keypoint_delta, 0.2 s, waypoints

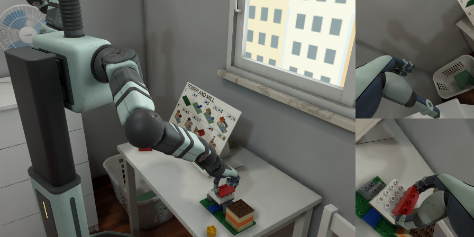R 152 694 888, 1 100 1, 85 -1 53, 58, tips 13 5 104, 20 76 105, 5 76 105, -9 36 47. L -478 325 1485, 0 100 0, -67 0 -75, 81, tips 13 10 103, 18 -89 104, 3 -90 105, -11 -90 102. Base. Camera 792, -1 43 90, 100 1 0

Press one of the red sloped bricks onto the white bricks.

R500500500512501508487501493t501522498i499490500m500489499r500500500 L500500500 B500500500
